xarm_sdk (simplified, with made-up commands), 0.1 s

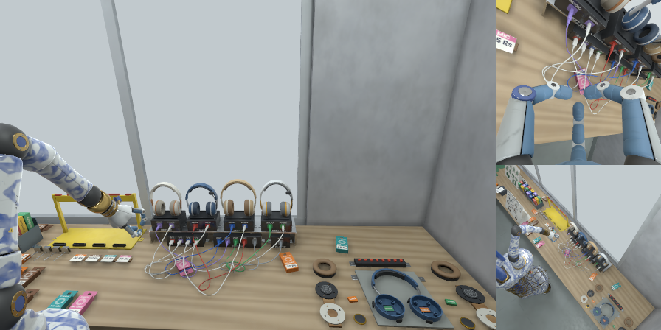R 572 -35 217, 47 -34 -82, -18 -94 29, 20, tips 0 -18 132, 16 9 133, -16 9 133. Base. Camera -289 -551 784, 94 8 -33, 7 -100 -4
arm.set_servo_cartesian([572.1, -34.9, 217.0, 160.3, -30.0, -0.7])
arm.set_gripper_position(121)
arm.move_thumb(0.0, -18.3, 132.3)
arm.move_index(15.6, 8.8, 132.6)
arm.move_middle(-15.6, 9.3, 132.5)
base.move(0.0, 0.0, 0.0)

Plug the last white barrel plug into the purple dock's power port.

arm.set_servo_cartesian([565.3, -15.0, 221.7, 160.3, -29.5, -4.2])
arm.set_gripper_position(123)
arm.move_thumb(0.0, -19.1, 132.5)
arm.move_index(15.1, 9.1, 131.9)
arm.move_middle(-15.7, 9.1, 133.0)
base.move(-0.1, 0.0, 0.0)
